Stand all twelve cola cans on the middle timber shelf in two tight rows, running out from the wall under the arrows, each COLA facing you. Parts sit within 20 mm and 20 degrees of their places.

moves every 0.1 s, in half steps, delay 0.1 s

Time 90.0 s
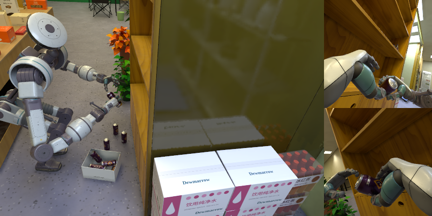C534 R418751650506532595584448513052t520514653i531584654m506589655e325768506 L405740679523524406422562496072t521488653i530396655m506396654e269735770

hold
hold
L499500498498498501500
L498500496495494503500
L497502493491490504500
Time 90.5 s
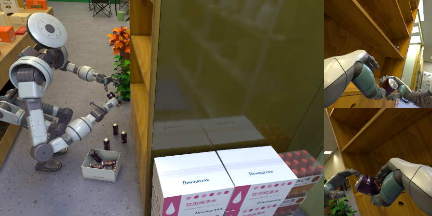C534 R418751650505532594584448513052t521514653i531584654m506589655e325768506 L405740679524523406422562495072t521488653i530396655m506396654e268735770

L497502488486486504500
L495502485485482505500
L494502483481478507500
L491502482479476508500
L491502482479476508500
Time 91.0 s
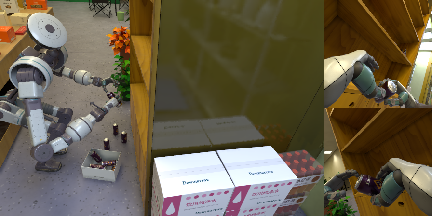C534 R418751650505532594584448513052t521514653i531584654m506589655e325768506 L404739675539511409421555473072t521488653i530396655m506396654e257748755

L491502482479474508500
L494502483479476508500
L497502488485484505500
hold
hold
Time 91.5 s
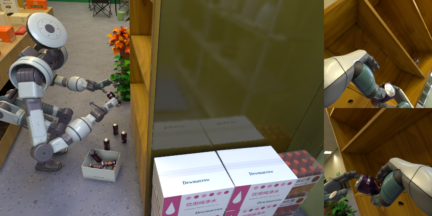C534 R418751650505532594584448513052t521514653i531584654m506589655e325768506 L404739672553501415424546453072t521488653i530396655m506396654e247759736

hold
hold
hold
Le501494511
Rt504534494i499484495m500486495 Le504490518
Le505488520
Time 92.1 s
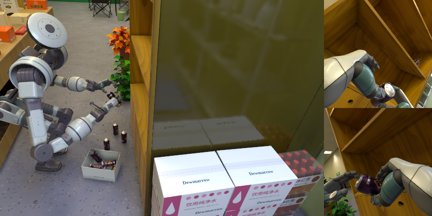C534 R418751650505532594584448513052t521514653i531584654m506589655e325768506 L404739672553501415424546453072t521488653i530396655m506396654e247759736

Le504490518
Le504490518
Le504490518
Le506490517
Le506490517
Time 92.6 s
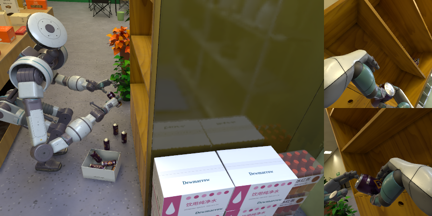C534 R418751650505532594584448513052t522514653i530584654m506588654e325768506 L404739672553501415424546454072t521488653i530396655m506396654e248756741

Le506490517
Le506488517
Le506488517
Rt501534494i500484496 Le507488519
Le507488519
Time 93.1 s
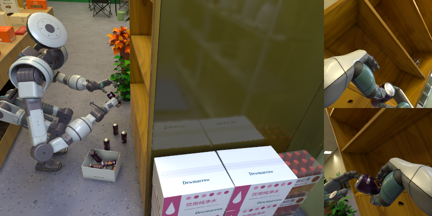C534 R418751650505532594584448513052t522514653i530584654m506588654e325768506 L404739672553501415424546454072t521488653i530396655m506396654e250753746

Le508488521
Le508486521
Le510486522
Le510484522
Le511484524
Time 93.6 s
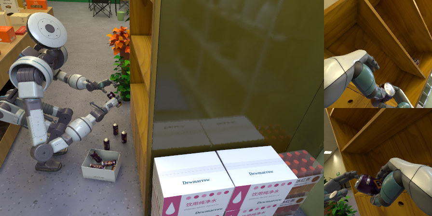C534 R418751650505532594584448513052t522514653i531584654m506588654e325768506 L404739672553501415424546454072t521488653i530396655m506396654e252750750

Le512482525
Le515482526
Le515478528
Le515478528
Le518476529
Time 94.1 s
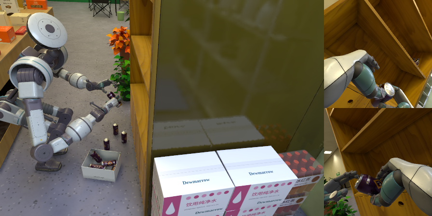C534 R418751650505532594584448513052t522514653i531584654m506588654e325768506 L404739672553501415424546454072t521488653i530396655m506396654e256745758

Le522474532
Le525470535
Le528468536
Le530468535
Le532466536
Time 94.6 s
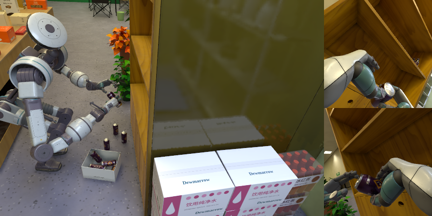C534 R418751650505532594584448513052t522514653i531584654m506588654e325768506 L404739672553501415424546454072t521488653i530396655m506396654e261739765

Le535464537
Le538460538
Le539460535
Le540460534
Le541462531
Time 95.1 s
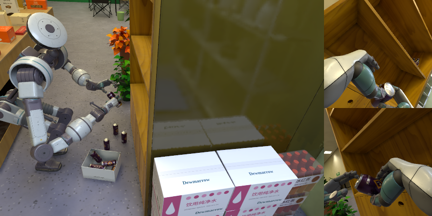C534 R418751650505532594584448513052t522514653i531584654m506588654e325768506 L404739672553501415424546454072t521488653i530396655m506396654e270730774

Le540462530
Le541462525
Rt500534494 Le540464523
Le539466521
Le537470518
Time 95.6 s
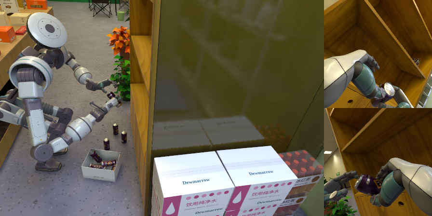C534 R418751650506532594584448513052t522514653i531584654m506588654e325768506 L404739672553501415424546454072t521488653i530396655m506396654e280720781

Le535470517
L500500500e533472513
Le532474511
L500500500500498500500e529476511
L497500495493492503500e515504499
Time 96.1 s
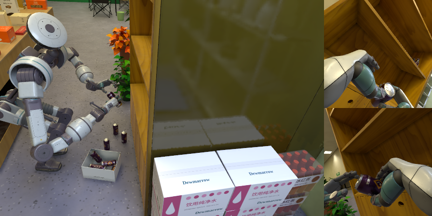C534 R418751650505532594584448513052t521514653i531584654m506589654e325768506 L404739672553501415424546454072t521488653i530396655m506396654e290712786

L496500486484482508500
L493504481476474509500
R500496500502500499500 L492502479476470509500
R500498500 L492502479474468510500
L492502479472468511500e482594442
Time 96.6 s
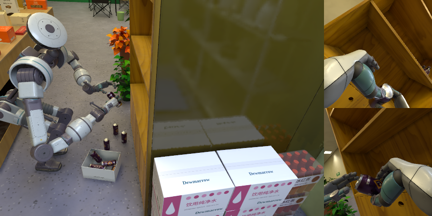C534 R418751650506532595584447513052t521514653i531584654m506589654e325768506 L403739669568492427432532434072t521488653i530396655m506396654e286728778

L494502478471468509500e483600431
L493500477471466509500e481606418
L493500477470466512500
L493500477468466513500
L495500476468464511500
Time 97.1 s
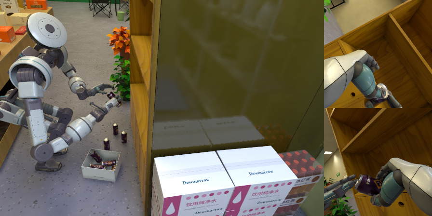C534 R418751650506532595584447513052t521514653i531584654m506589654e325768506 L402739665587483453453506412072t521488653i530396655m506396654e281754757

L495500476469464510500
L495500476470464512500
L495498476468464513500e499586357
L497498475468464511500
L498496477469464510500
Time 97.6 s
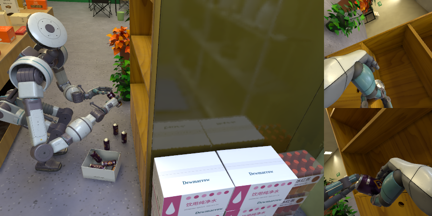C534 R418751650506532595584447513052t521514653i531584654m506589654e325768506 L401739660598485487484476404072t521488653i530396655m506396654e280778721

L498496477470464512500
L498496477468464513500
L500498476469464510500e531530350
Rt502534494i499484496 L500496476469466510500e560520383
L501496479474470510500e581512420
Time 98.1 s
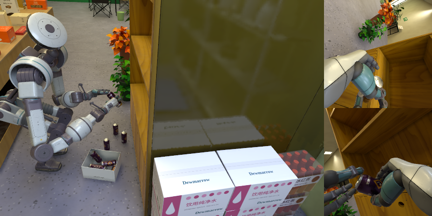C534 R418751650506532595584447513052t521514653i531584654m506589654e325768506 L401739657598495518513453413072t521488653i530396655m506396654e283787689

L500498487483480506500e562504458
hold
hold
L501498502
hold
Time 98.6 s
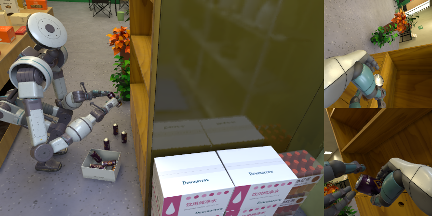C534 R418751650506532595584447513052t521514653i530584655m506589654e325768506 L401739654594502533528443423072t521488653i530396655m506396654e294788678

hold
hold
R500504504499502498500 L493506508497502499500e477500507
R503510512500502496500 L484514517495506498500e452498516
R504516522502504490500 L472526529489508496500e423496525
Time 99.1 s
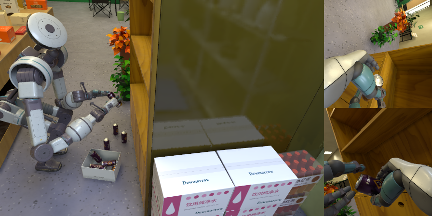C534 R419752651507532595583446512052t521514653i530584655m506588654e325769507 L400740656595502531526442423072t521488653i530396655m506396654e290788679

R506518532502506486500 L467536538485508496500e410490538
R505526544500508480500 L468550548478506495500e408484554
R507528552500510476500 L471558556473502495500e418478565
R507530561501510475500 L482564560469496495500e432480558
R504528565501512473500 L494560558466492494500e449482542
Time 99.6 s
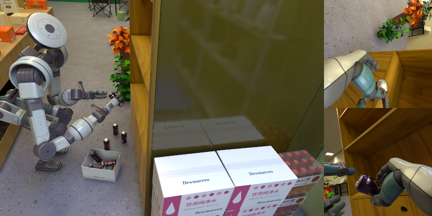C534 R421758663518528594573432506052t521514653i530584655m506588654e324776520 L393753668596503527520426436072t521488653i530396655m506396654e269784693

R502526565499512474500 L506552555465486492500e466490518
R498526565499512474500 L510542550465482492500
R496524562499512474500 L512532543466480494500
R496524557500512476500 L511522537469482495500e505502497
R494520549500510480500 L505514529473484495500e510502502
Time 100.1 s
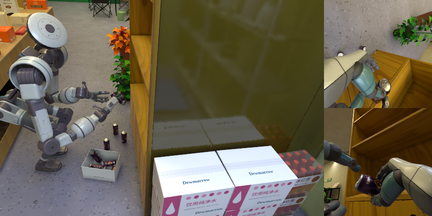C534 R421765678534523591556417500052t521514653i530584655m506588654e320783539 L395763681592506539522409464072t521488653i530396655m506396654e264783694

R494516543499508483500 L499508522479486497500e504502494
R494512529498504487500 L495506513484490499500e497502484
R496506520500502491500 L494504507489492501500
R498504510 L497502504496496500500
hold
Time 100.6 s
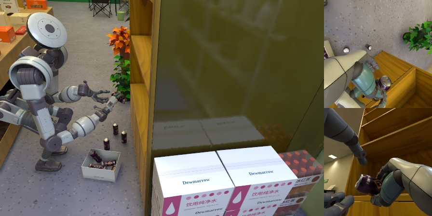C534 R421768686540519590547412498052t521514653i530584655m506588654e320785547 L394765684588510546522405478072t521488653i530396655m506396654e264783691

L500500500
hold
R500498500
L506502499502498499500
L513502498503496496500
L526504503503494496500
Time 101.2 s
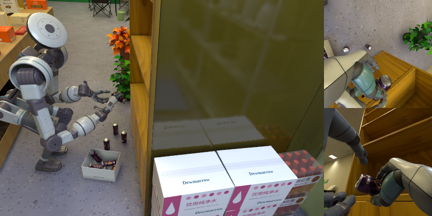C534 R421768686540519590547412498052t521514653i530584655m506588654e320785547 L395765684588509547522405477072t521488653i530396655m506396654e264783691

L535504508503494496500
L543504515503496496500
L542504520e540506510
L539502521
L531500519
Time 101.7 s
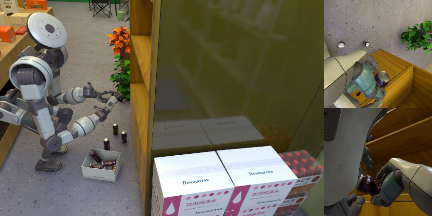C534 R421768686540519590547412498052t521514653i530584655m506588654e320785547 L405766688586506550520405476072t521488653i530396655m506396654e274785691

L521500512
L512500507
L506500504
L503500501
hold
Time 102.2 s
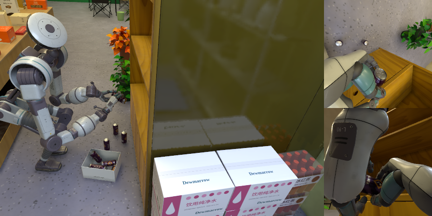C534 R421768686540519590547412498052t521514653i530584655m506588654e320785547 L409766690586506550520405476072t521488653i530396655m506396654e277786691

hold
Lt500495500i500503500m500503500
Lt500492500i500506500m500507500
Lt500489500i500509500m500510500
Lt500489500i500511500m500511500
Lt500490500i500511500m500502500
Lt501498499i500503499m500501499
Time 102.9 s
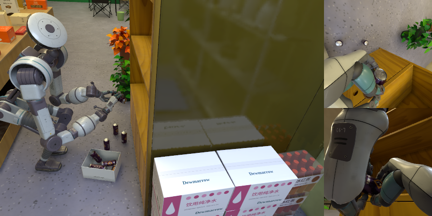C534 R421768686540519590547412498052t521514653i530584655m506588654e320785547 L409766690587506550520405476053t521478653i530405655m506405655e277786691

Lt501487497i500509498m500504498
Lt502475495i499516497m500509498
Lt503472494i499519496m500510498
Lt503471494i499521496m500512498
Lt503471493m500513498
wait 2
Rt501517498i500492498m500493498 L500498500
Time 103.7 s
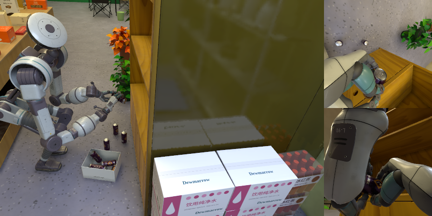C534 R421768686540519590547412498052t521514653i530584655m506588654e320785547 L409766690587506550521405476050t521476653i530406655m505405654e277786691

R500498500t501500500i500499500m500499500 L500496500500500500500
R500496500t500499500i500501500m500501500
R500496500 L500494500
R500496500t500501500i500501500m500501500 L500494500
R499496498t500501500i500501500m500501500 L500494500
R496500491t500497500i500505500m500506500
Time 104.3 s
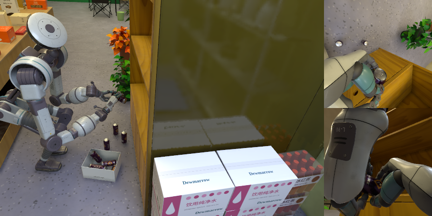C534 R421767686540519590547412498057t521511653i530586655m505590655e320785547 L409765690587506550521405476050t521476653i530406655m505405655e278786691

R491504482t500495500i500512500m500511500
R485500467t500493500i500517500m500513500
R481496456t500497500 L499498498
R476500440499498498500t500501500 L501494493503502496500
R473508433499494498500t500504500 L503486488506504495500
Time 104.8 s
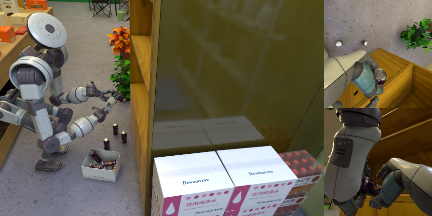C534 R418767680540519590547412498077t521506653i530603655m505603655e317784541 L409765690587506550521405476050t520476653i530406655m505405655e278786691

R473520429497492499500t500504500 L504470480511504490500
R476526434496492497500t500504500 L505456478513506490500e513500509
R485520458 L505466482509504491500e511500510
R495508485499496498500
hold
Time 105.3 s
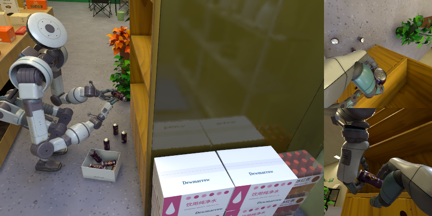C534 R412771664536521591545411502074t521511653i530604655m505605655e316778522 L410758686589497546514407467050t520476653i530406655m505405655e280786692

hold
R492522479499494498500t500502500i500499500m500498500 L504464480511506490500
R486544460496490497500t500505500i500496500m500495500 L509430463521510483500
R485558450496488495500t500505500 L514408449528512480500e542502509
R485554458496486495500t500501500i500500499m500499500 L515404448530510479500e550502512
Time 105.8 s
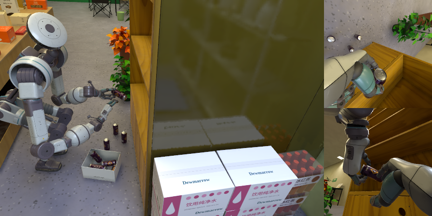C534 R410777659532522592544410506068t522514653i530602655m505601655e321773513 L411749681590487542506410458050t520476653i530406655m505405655e284786693

R488554461494486496500t500506500i500496500m500498500 L516400450529510477500e555502509
R487552464494488496500t500501500i500499500 L515400453529510477500e558502506
R486552465493488494500t500503500i500498500 L515398453528510480500e563502501
R486552465493486494500t500499500 L516398455527508483500e569498496
R488550466493486494500 L517396457525506484500e574496492
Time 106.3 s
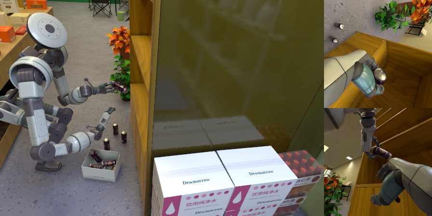C534 R406790650524525594539409514061t522518653i530599655m505599655e327768506 L414725669589465529490422438050t520476653i530406655m505405655e296787694

R487554464491486495500 L517396457526506485500e577494490
R486552467490488494500 L518394458524506486500e582492486
R488552466490486494500 L519392460525504488500e586490481
R488552466490486494500 L518392463524504489500e591486477
R492552464488486494500 L520390466523502492500e594480474
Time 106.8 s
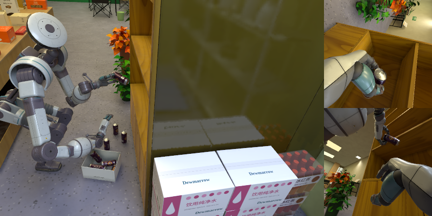C534 R403803641515530594532409524062t522517653i530599654m505599655e334762501 L418698657586451516479440423050t520476653i529406655m505405654e317785689

R492552464488486493500 L519388469522502496500e598474469
R494550463488486493500 L517386470523502498500e599468466
R495550465486484493500 L518388472522502501500e601464466
R497546466485484492500 L518386474523500502500e604456462
R501542464483486492500 L518384476525500506500e606448461
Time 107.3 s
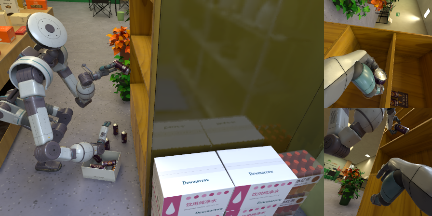C534 R400817632505539592523410537062t522517653i530599654m505599655e340758498 L423669649585447504477457413050t520476653i529406655m505405654e342778680

R501542464483486492500 L518386478526500508500e606440461
R503538468483486492500 L517390481526502508500e601436466
R504532471486488493500 L516398482524502509500e602428478
R503530474484490494500 L514404482523500511500e613408504
R506526475484490494500 L514404482524500513500e610398508
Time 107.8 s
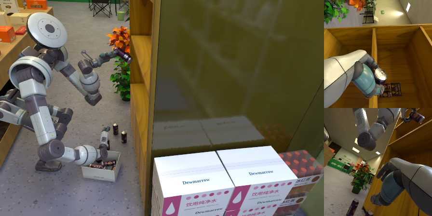C534 R400828623498551586512415551062t522517653i530599654m505599655e347754497 L428642643589455493479475405050t520476653i529406655m505405654e369762670

R507524477484490494500 L514404482526500512500e606386519
R507524477484490494500 L516406483525502515500e599382517
R507524477484490494500 L518404483526500517500e587382506
R507524477484490494500 L521408483526500518500e577380504
R507524477484492494500 L525412482527500520500e569372516
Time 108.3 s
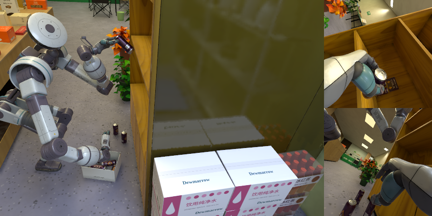C534 R402836616494563577502423563062t522517653i530599654m505599655e354748496 L433616637594472484482496402050t520476653i529406655m505406654e399727673

R507524477481492493500 L533416485527500520500e560376516
R509524478481490493500 L542420485526500523500e548382508
R509528478480490494500 L557432484526500527500e538392511
R508528479480490494500 L569446487525500530500e528406509
R506528480478492495500 L581466493521500530500e518430500
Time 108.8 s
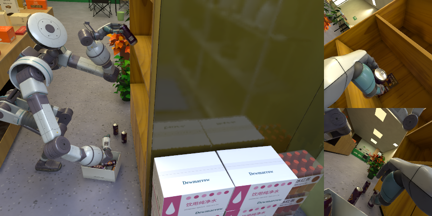C534 R404843610492575566492434575062t522517653i530599654m505599655e360744495 L443597632598497480481516403050t521476653i529406655m505406654e411698675

R507528481478492495500 L592484494517498532500e512444503
R505528482479492497500 L602500496513498532500e509454505
R504530485479492497500 L608514500506498532500e505466502
R504534485479492497500 L611528501501498530500e504476494
R504534485479492497500 L611536501497496530500e503476492
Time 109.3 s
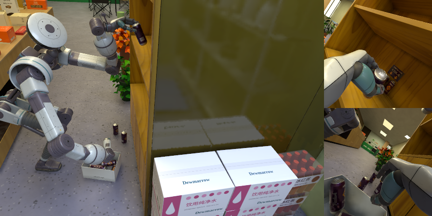C534 R405850605492585552485448584062t522517653i530599654m505599655e365741496 L465596631595525483477522405050t521476653i529406655m505406654e413688675

R501536484479494497500 L610544499492496530500e504476498
R500534487479494497500 L610546499489498529500e504470498
R499536489479494497500 L607544502488498526500e502480481
R501538493481494498500 L606540505487500524500e500488462
R497542495486496498500 L603536507487500519500e500490458
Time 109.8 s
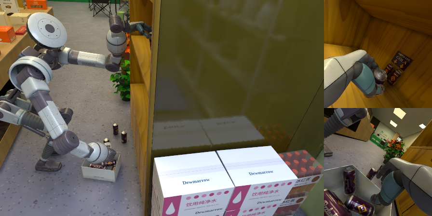C534 R406861600492594533478466591062t522517653i530599654m505599655e373738501 L495608631585550483475508403050t521476653i529406655m505406655e414680670

R497542499490496498500 L597528509491500513500e499488465
R496540502493498499500 L586520513494498507500
R500534504 L570510513496498502500
R499528503 L554506512
R499520503 L537502509
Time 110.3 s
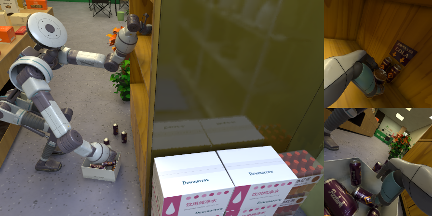C534 R406870600492596527477472593062t522517653i530599654m505599655e374741506 L515613633579557480475500403050t521476653i529406655m505406655e414675664

R498512501 L523502507
L511502504
hold
hold
R500500500
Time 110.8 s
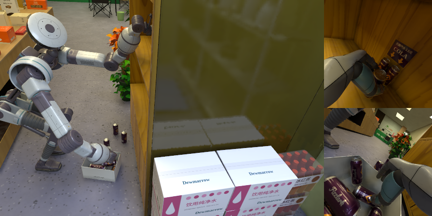C534 R405873600492596527477472593062t522517653i530599654m505599655e374743508 L520613634580556480475500403050t521476653i529406655m505406655e414674664

R499500498t500501500i500499500m500499500
R495498494501504497500t500505500i500497500m500498499
R490496487503508492500t500501500i500499500m500499500
R483498479503510488500
R478496473503514483500
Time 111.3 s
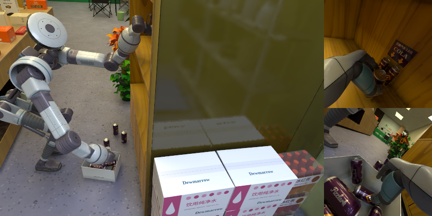C534 R404873599496596528479472594058t522519653i530597654m505598654e372743505 L521614634580556480475500403050t521476653i529406655m505406655e414674664

R475494470502518477500
R469494466501520473500
R467494467499520470500
R465492472496520469500
R464488479492520468500
